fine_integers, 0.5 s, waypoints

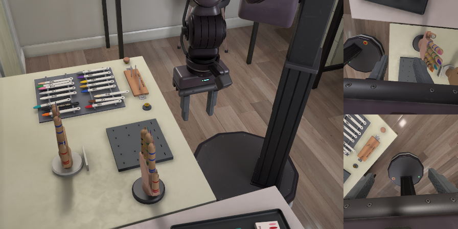R 442 36 1143, 0 0 -100, 0 -100 0, 110. L 90 619 1067, -1 0 -100, 76 65 0, 50. Base. Camera -82 1253 1626, 26 -71 -66, -93 -37 3
44203,3622,114341,31396,10,-27,11000,9004,61925,106704,-13051,-28507,21,5031,0,0,0

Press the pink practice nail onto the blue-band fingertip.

done
